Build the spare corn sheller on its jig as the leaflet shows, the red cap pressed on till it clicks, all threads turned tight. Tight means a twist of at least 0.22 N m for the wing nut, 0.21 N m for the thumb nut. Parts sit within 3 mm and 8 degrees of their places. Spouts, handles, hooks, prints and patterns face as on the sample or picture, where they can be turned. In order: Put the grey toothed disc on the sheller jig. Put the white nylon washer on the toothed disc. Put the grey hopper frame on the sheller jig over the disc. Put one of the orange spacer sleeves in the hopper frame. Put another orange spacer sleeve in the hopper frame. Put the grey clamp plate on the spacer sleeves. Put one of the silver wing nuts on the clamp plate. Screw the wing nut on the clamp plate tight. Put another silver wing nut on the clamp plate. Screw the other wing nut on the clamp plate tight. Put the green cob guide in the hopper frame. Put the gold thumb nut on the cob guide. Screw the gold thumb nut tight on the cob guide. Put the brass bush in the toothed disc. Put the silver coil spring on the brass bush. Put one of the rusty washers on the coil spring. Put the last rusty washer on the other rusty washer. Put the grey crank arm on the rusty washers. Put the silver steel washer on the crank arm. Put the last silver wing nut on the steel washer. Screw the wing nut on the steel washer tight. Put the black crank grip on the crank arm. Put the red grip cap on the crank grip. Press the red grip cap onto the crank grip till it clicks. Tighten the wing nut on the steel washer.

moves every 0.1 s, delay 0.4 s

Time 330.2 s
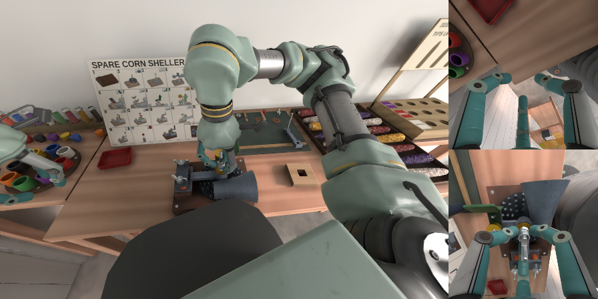C548 R495578309504600498456500410024t500481647i518510647m483510646e554533342 L401569289500600500599500512045t500530646i527485647m474484646e362520231 E478547

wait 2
R501494499
R501489499
R501485499
R501485499
hold
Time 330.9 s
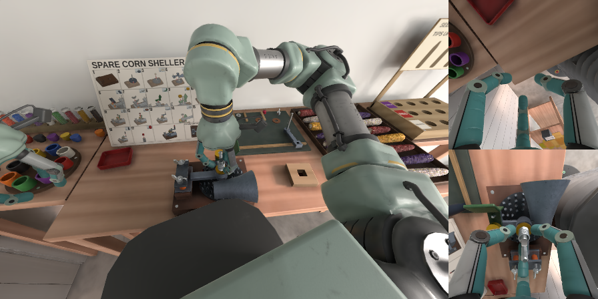C548 R495578309504600498456500410031t500477647i520512647m480511646e554533342 L401569289500600500599500512045t500530646i527485647m474484646e362520231 E478547

R501494499
hold
hold
hold
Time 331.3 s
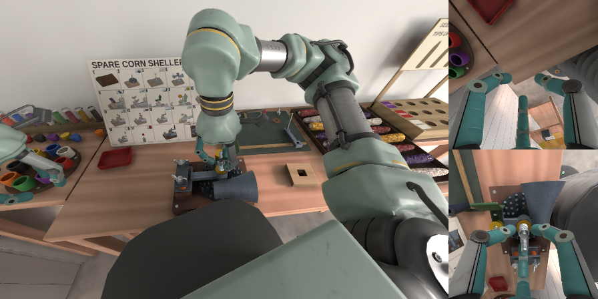C548 R495574309504600499456500410031t500477647i520512647m480511646e554530341 L401569289500600500599500512045t500530646i527485647m474484646e362520231 E478547

Rt500499500
Rt500491503i507504503m493505503
Rt500475505i524514505m476514505
Rt500457503i540523502m461523503
Rt500455498i541524497m459524498
Ri529517495m471517495
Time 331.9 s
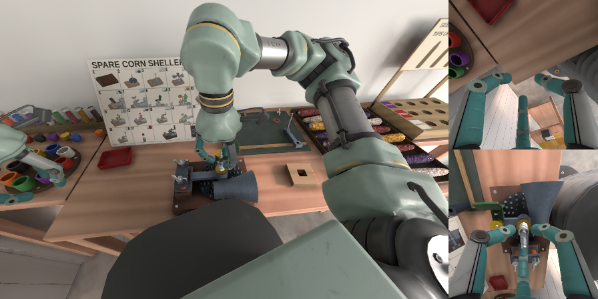C548 R495573309504600498456500410032t500476647i520512647m480512646e554529341 L401569289500600500599500512045t500530646i527485647m474484646e362520231 E478547

Rt500483495
Rt500492497
Rm498501499
Ri500500499
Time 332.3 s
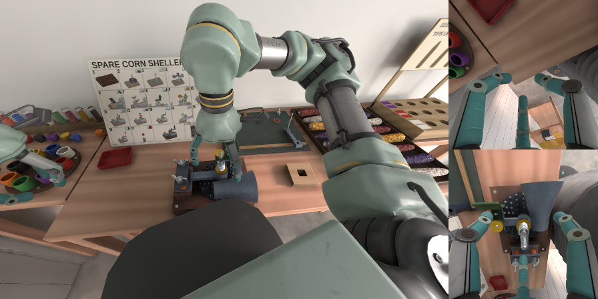C548 R495573309504600498456500410116t500434651i557533651m443533651e554529341 L401569289500600500599500512045t500530646i527485647m474484646e362520231 E478547

R501498500t500507500i496498499m503498499
R502491501t500514501i490494500m510494500
R504484503t500513501i490494500m510494500
R511481512500499500500t500509500i491495500m509494500
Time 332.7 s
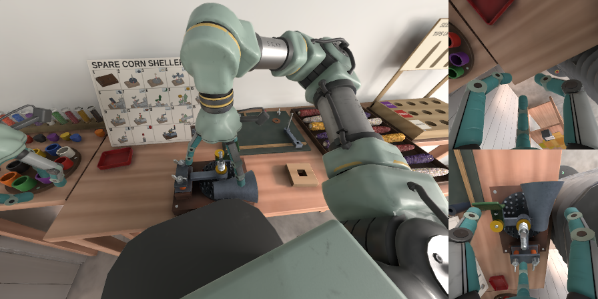C548 R495573309504600498456500410142t500417646i571541647m429541647e554529341 L401569289500600500599500512045t500530646i527485647m474484646e362520231 E478547

R519485522500498500500t500506499i491495499m509495499
R529492535500496501500t500504499i491495499m509495499
R535498544500496501500t500505500i491494500m510495500
R539501549501495501500t500507500i489494500m511494500
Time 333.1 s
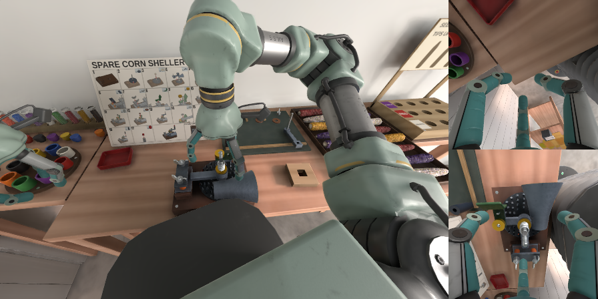C548 R496571310504600498456500410127t500429647i562536647m438536647e554528341 L401569289500600500599500512045t500530646i527485647m474484646e362520231 E478547

R540502551501496500500t500508500i489494500m511494500
R540502550501495500500t500508500i490494499m510494499
R540503550501495500500t500508500i490494494m510494494
R540503550501495501500t500508500i490494490m510494490
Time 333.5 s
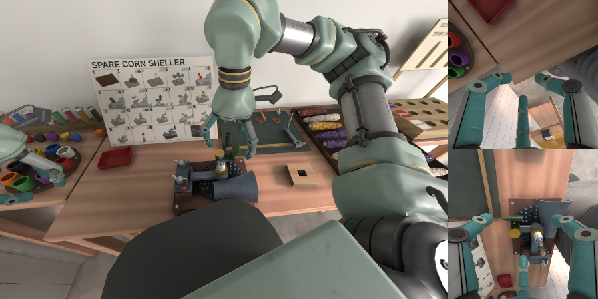C548 R505568322503600498460499408102t500437647i549528647m451529647e567525338 L401569289500600500599500512045t500530646i527485647m474484646e362520231 E478547

R540503550501495501500t500508500i489494488m511494488
R540502550501495501500t500512494i496498494m504497494
R539502550501495500500t500512491i497498496m503498496
R539502550501495500500t500511489
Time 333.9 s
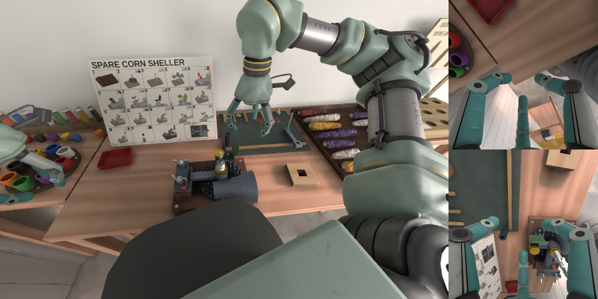C548 R516568337503600499464500407078t500447647i537522645m462522645e583526333 L401569289500600500599500512045t500530646i527485647m474484646e362520231 E478547

R539502550501495500500t500509494i497498498m503498498
R539502550501495500500t500508500i491495495m509495495
R539502550501496501500t500499502i500500499m500500499
R538504548501496501500t500500497i502501501m498501501
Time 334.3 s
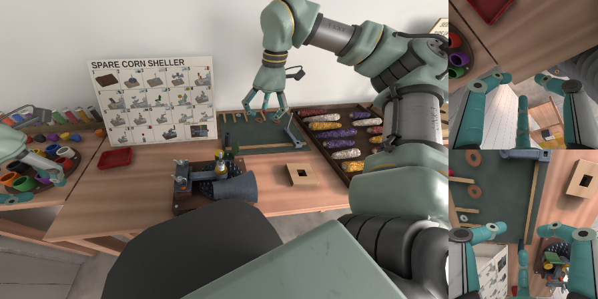C548 R531570356501600499470499405052t500463639i528516634m472516634e592527328 L401569289500600500599500512045t500530646i527485647m474484646e362520231 E478547

R537507545501496500500t500498497
R532514540501496500500t500500497i502501501m498501501
R527521534501496500500t500500498
R520531526t500501499
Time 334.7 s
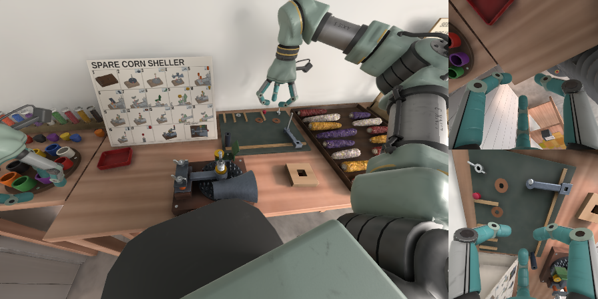C548 R544571374500600499475499403042t500468637i524514631m476514631e594527327 L401569289500600500599500512045t500530646i527485647m474484646e362520231 E478547

R515539518501498500500
R509544511
R505544505
R501537501
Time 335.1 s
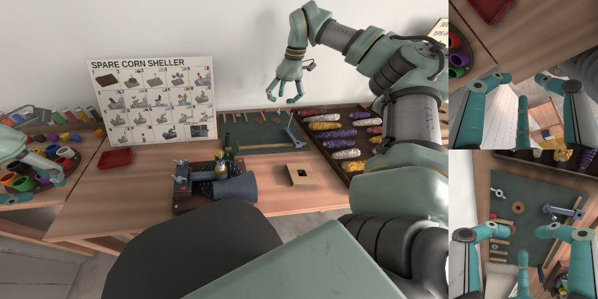C548 R554576387500600499480499402046t500469633i527515632m474515632e592528328 L401569289500600500599500512045t500530646i527485647m474484646e362520231 E478547

R500529499
R500516498
R500507498
hold
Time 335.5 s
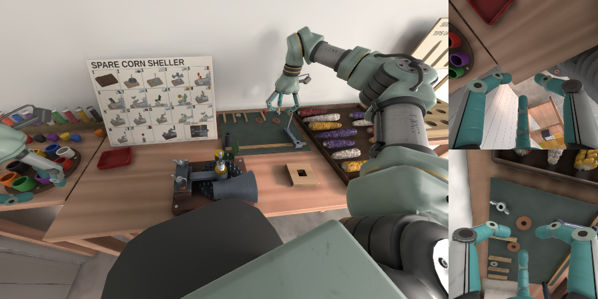C548 R557591391500600500481500402046t500469633i527515632m473515632e592536330 L401569289500600500599500512045t500530646i527485647m474484646e362520231 E478547

hold
hold
hold
hold
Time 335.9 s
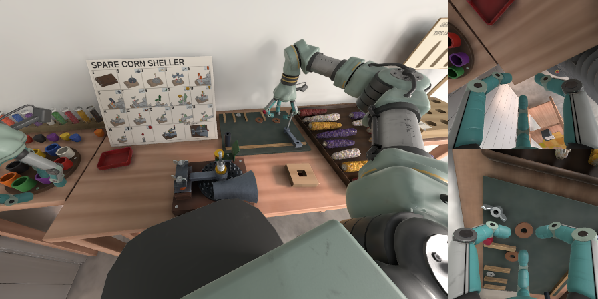C548 R558597391500600500481500402046t500469633i527515632m473515632e593540330 L401569289500600500599500512045t500530646i527485647m474484646e362520231 E478547

hold
hold
R499498499
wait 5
R500499498500494500500
R499501498500487500500
R499502498500481500500
R499503498500480500500
R500507498500484500500
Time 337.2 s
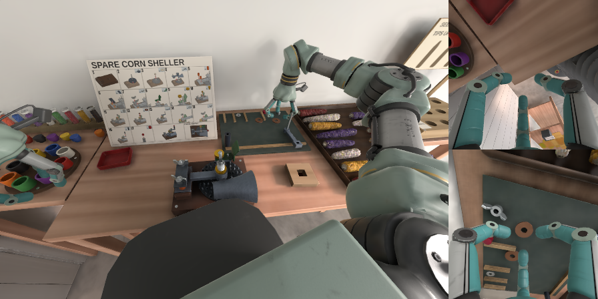C548 R557597391500600500481500402046t500469633i527515632m473515632e593540330 L401569289500600500599500512045t500530646i527485647m474484646e362520231 E478547

R500511498500490500500
R501515499
R500516499
R500511499
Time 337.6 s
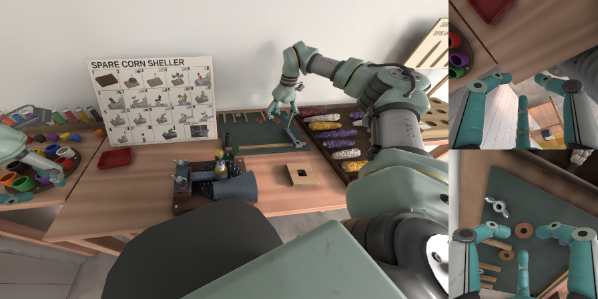C548 R557598391500600500501500400046t500469633i527515632m473515632e593540330 L401569289500600500599500512045t500530646i527485647m474484646e362520231 E478547

R500506499501500500500
R500500499
hold
hold
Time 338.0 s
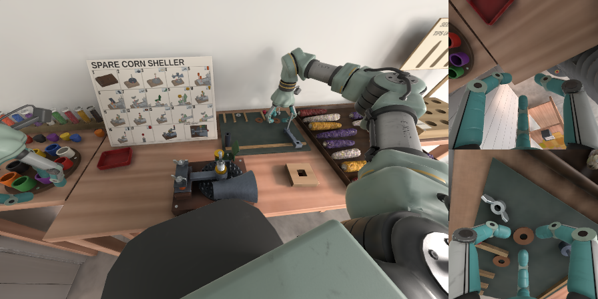C548 R557604391500600499507499400046t500469633i527515632m473515632e593542330 L401569289500600500599500512045t500530646i527485647m474484646e362520231 E478547

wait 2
Rt500503500i496498501m504498501
hold
Rt500504500i496498500m504498500
Rt500505500i496497500m505497500
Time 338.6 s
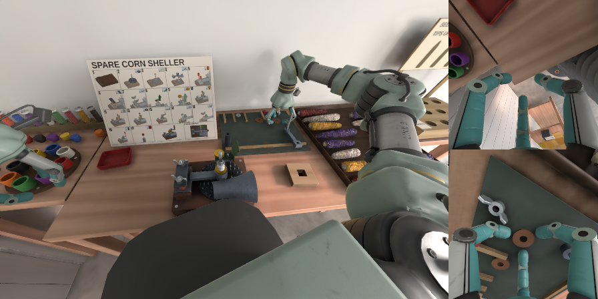C548 R557605391500600500507500400046t500469633i527515632m473515632e594543330 L401569289500600500599500512045t500530646i527485647m474484646e362520231 E478547

Rt500505500i496497500
Ri496498500m504498500
Rt500503500i496498500m504498500
Rt500499499i499500499m501499499
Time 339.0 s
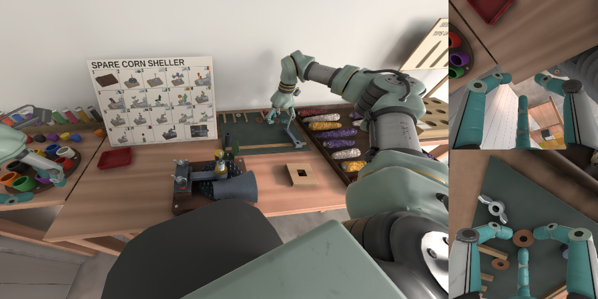C548 R557605391500600500507500400037t500473633i523513633m477513633e594543330 L401569289500600500599500512045t500530646i527485647m474484646e362520231 E478547

Rt500501498i496498497m504498497
Rt500502498
Ri496498498
hold
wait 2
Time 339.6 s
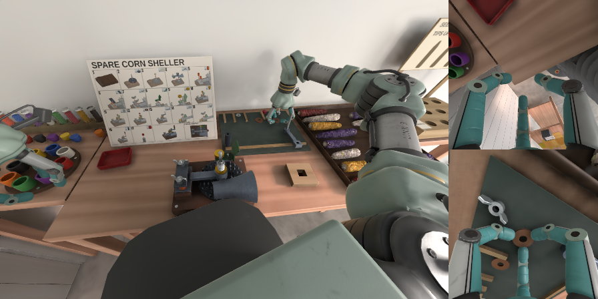C548 R557605391500600500507500400030t500476632i519511632m481511632e594543330 L401569289500600500599500512045t500530646i527485647m474484646e362520231 E478547

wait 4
R500489499
R499478498
R497464496
R494456492
R489453485i497497499m503498499
R483455478
R475462468
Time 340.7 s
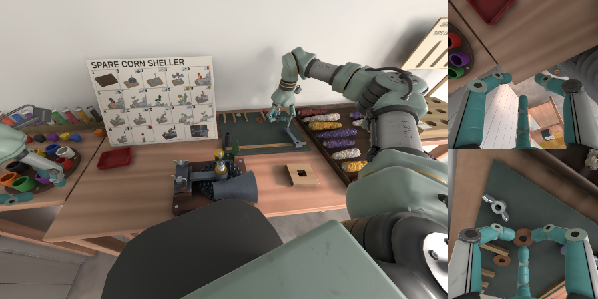C548 R557602391500600500507500400029t500476632i519511632m481511632e594542330 L401569289500600500599500512045t500530646i527485647m474484646e362520231 E478547

R469470460
R464477453
R461481450499500500500
R459482448
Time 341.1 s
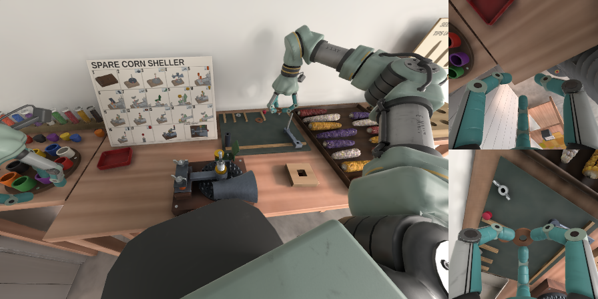C548 R554588387500600501507501400029t500476632i519510632m481511632e594535329 L401569289500600500599500512045t500530646i527485647m474484646e362520231 E478547

R459483448
R459483447
R459483447
R459483447
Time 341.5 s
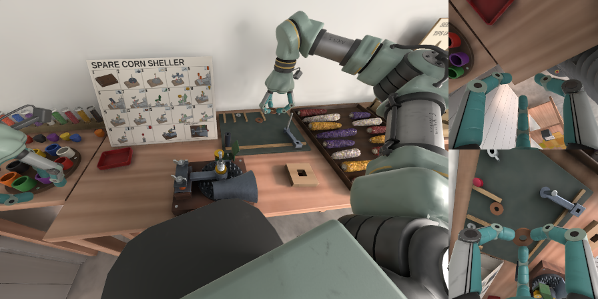C548 R543579373500600501507501400029t500476632i519510632m481511632e596531327 L401569289500600500599500512045t500530646i527485647m474484646e362520231 E478547

R459483448
R459484448
R459484448i497497498m502497498
R459484447
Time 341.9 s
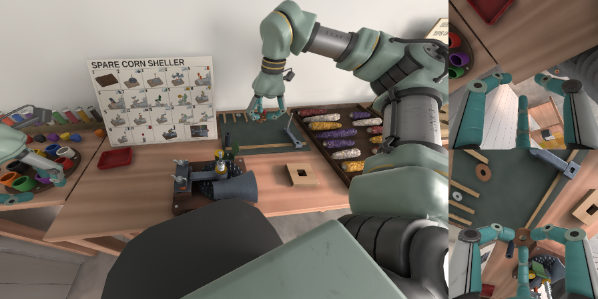C548 R527573354500600500507500400029t500476632i519510632m481511632e592529328 L401569289500600500599500512045t500530646i527485647m474484646e362520231 E478547

R459483448
R459483447
R460483448
R463485451
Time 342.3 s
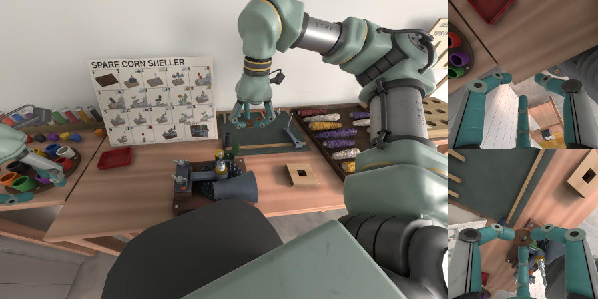C548 R515569339500600500507500400029t500476632i519510632m481511632e583525332 L401569289500600500599500512045t500530646i527485647m474484646e362520231 E478547

R467488457
R477496469
R486504481
R495506492
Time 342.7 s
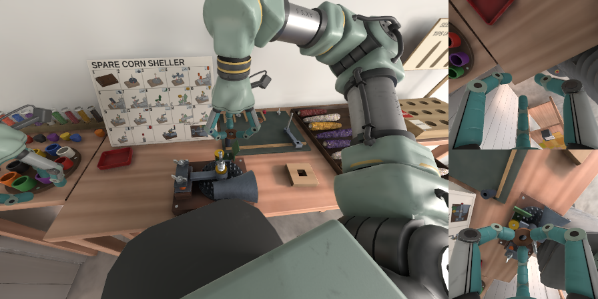C548 R500563319500600500507500400029t500476632i519510632m481510632e568521336 L401569289500600500599500512045t500530646i527485647m474484646e362520231 E478547

hold
hold
hold
R501499499
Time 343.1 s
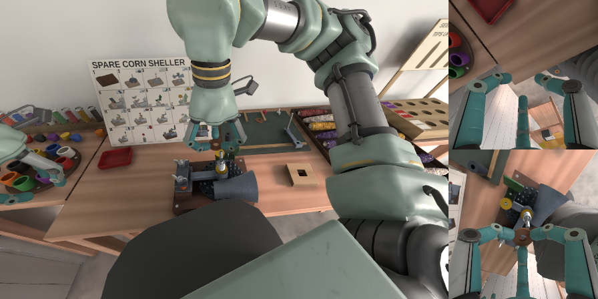C548 R492562309500600500507500400029t500476632i519510632m481510632e554519338 L401569289500600500599500512045t500530646i527485647m474484646e362520232 E478547

hold
hold
hold
hold
R502500500
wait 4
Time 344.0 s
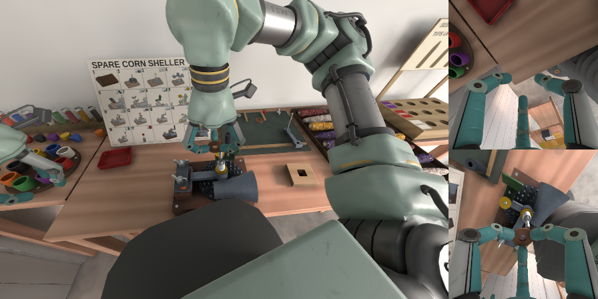C548 R492563309500600500507500400029t500476632i519510632m481510632e553520338 L401569289500600500599500512045t500530646i527485647m474484646e362520231 E478547

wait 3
R507502498496500501500
R512507497494500502500
R512512497493500502500
R508516498
R504521499
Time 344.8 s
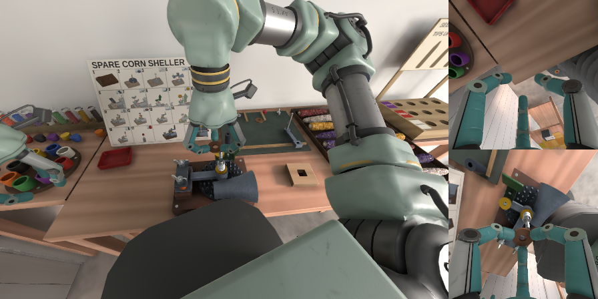C548 R492563309500600500507500400029t500476632i519510632m481510632e554520338 L401569289500600500599500512045t500530646i527485647m474484646e362520231 E478547

R501525499
R501526499
R501522499
R501514499
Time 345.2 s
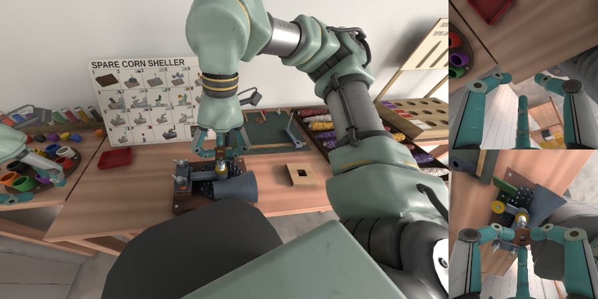C548 R495566308498600493507494400029t500476632i519510632m481510632e558525339 L401569289500600500599500512045t500530646i527485647m474484646e362520231 E478547

hold
R501501499
hold
hold
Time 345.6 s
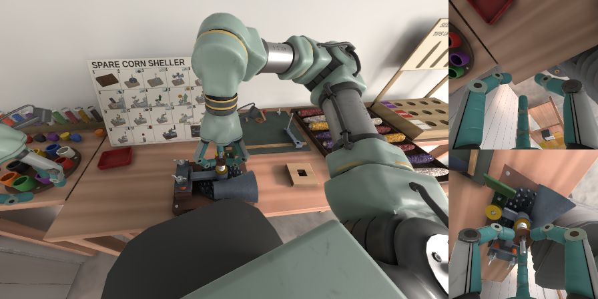C548 R495576308498600493507493400029t500476632i519510632m481510632e558531341 L401569289500600500599500512045t500530646i527485647m474484646e362520231 E478547

Rt500501500i498499499m501499500
R501500499t500500501i499500500m501500500
Rt500498500i501501500m499501500
Rt500497500i503502500m497502500
Rt500495500i504502500m496502500
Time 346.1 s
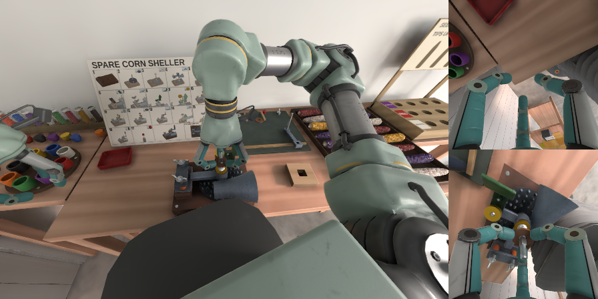C548 R495577308498600493507493400029t500476632i519510632m481510632e558532341 L401569289500600500599500512045t500530646i527485647m474484646e362520231 E478547

Ri505503500m495503500
Rt500498500m497503500
Ri502502500
hold
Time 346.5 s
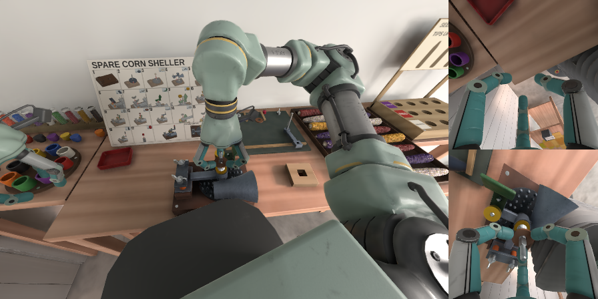C548 R495577308498600493507493400034t500473632i521511632m479511632e558532341 L401569289500600500599500512045t500530646i527485647m474484646e362520231 E478547

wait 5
R501488500t500499500i502502500m498502500
R501478502
R502470509t500499500
R504472519
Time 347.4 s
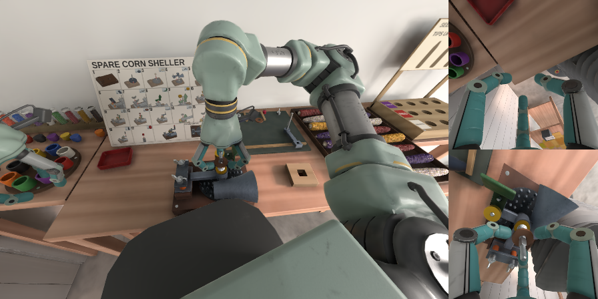C548 R495577308498600493507493400042t500470632i525514632m475514632e558532341 L401569289500600500599500512045t500530646i527485647m474484646e362520231 E478547

R507484535501500500500
R510498550
R513511561502500499500
R515517565
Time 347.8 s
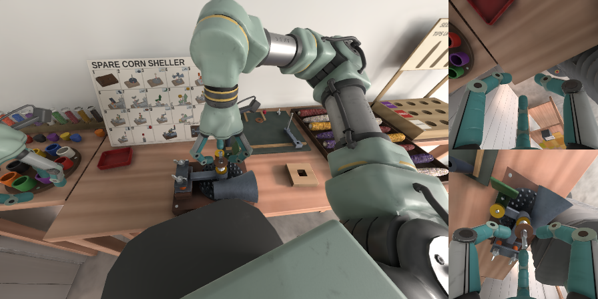C548 R495572309498600493507493400046t500470632i527516632m474516632e559529340 L401569289500600500599500512045t500530646i527485647m474484646e362520231 E478547

R518520565502500499500
R520521565502500500500
R524521563503500500500
R528521562
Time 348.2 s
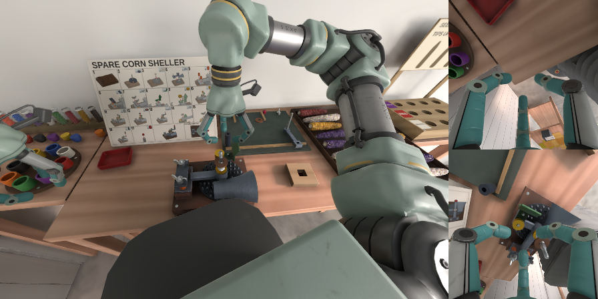C548 R498570327499600494507494400046t500469632i527516632m473516632e566526338 L401569289500600500599500512045t500530646i527485647m474484646e362520231 E478547

R532520560
R535520559502500500500
R538520556503500499500
R541521554
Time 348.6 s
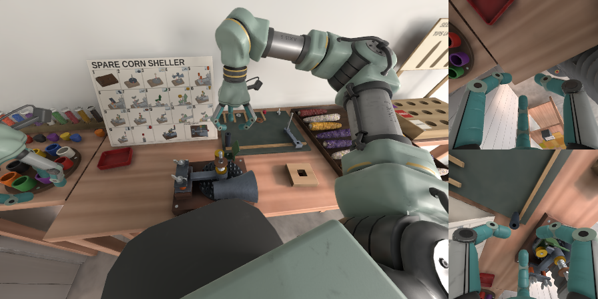C548 R504576346499600495507495400046t500469632i527516632m473516632e573529337 L401569289500600500599500512045t500530646i527485647m474484646e362520231 E478547

R544520552
R546520550502500500500
R546518546
R542517541502500500500
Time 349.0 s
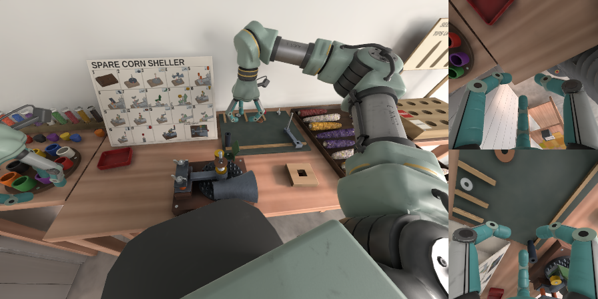C548 R516584369499600497507497400046t500469632i527516632m473516632e577532336 L401569289500600500599500512045t500530646i527485647m474484646e362520231 E478547

R531518529502500499500
R518517517
R508512507
hold
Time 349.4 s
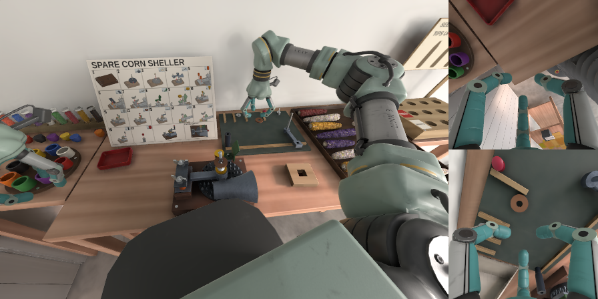C548 R531591386499600498507498400046t500469632i527516632m473516632e581536336 L401569289500600500599500512045t500530646i527485647m474484646e362520231 E478547

hold
hold
hold
hold
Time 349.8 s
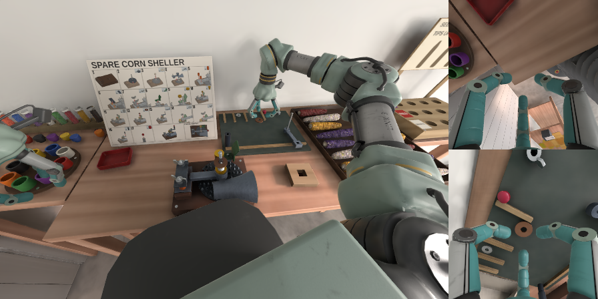C548 R538597392500600499507499400046t500469632i527516632m473516632e581539336 L401569289500600500599500512045t500530646i527485647m474484646e362520231 E478547

hold
hold
hold
R499498498
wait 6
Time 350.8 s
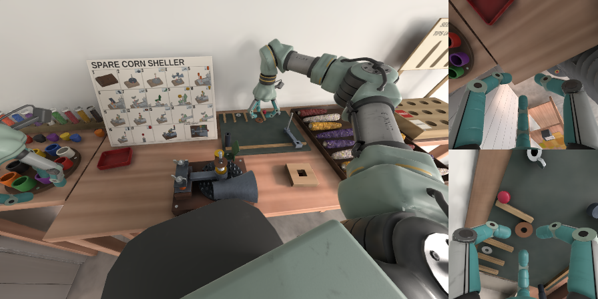C548 R537597392500600500507500400046t500469632i527516632m473516632e581539336 L401569289500600500599500512045t500530646i527485647m474484646e362520231 E478547

R500507498
R500515498500500501500
R501521498
R501520499
R501513499
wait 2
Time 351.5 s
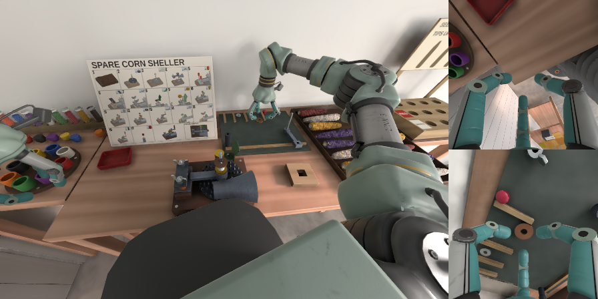C548 R537600392500600500507500400046t500469632i527516632m473516632e581540336 L401569289500600500599500512045t500530646i527485647m474484646e362520231 E478547

hold
Ri500500501
R500499499t500502500i497498500m503498500
Rt500503500
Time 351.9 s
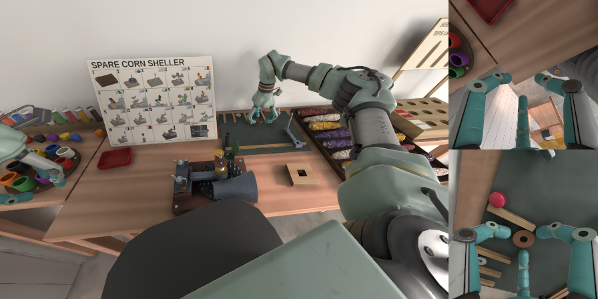C548 R537605392499600500507500400046t500469632i527516632m473516632e582543336 L401569289500600500599500512045t500530646i527485647m474484646e362520231 E478547

Rt500504500i496498500m504497500
Rt500505500i496498500m504498500
Rt500505500m504498500
Ri496498500m504498500
Rt500503501i496498501m504498501
Rt500503500m504498500
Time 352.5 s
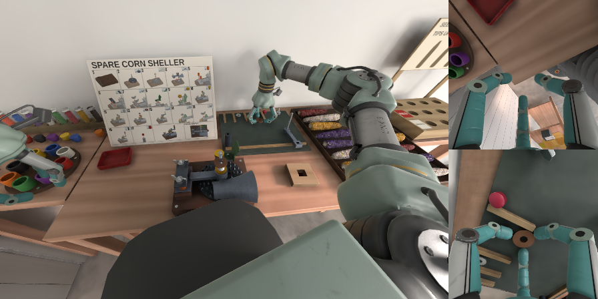C548 R537605392500600500507500400038t500473632i523514632m477513632e582543336 L401569289500600500599500512045t500530646i527485647m474484646e362520231 E478547

Rt500499499i499499499m501499499
Rt500501498i496498497m504498497
hold
Rt500503499i495497498m504497498
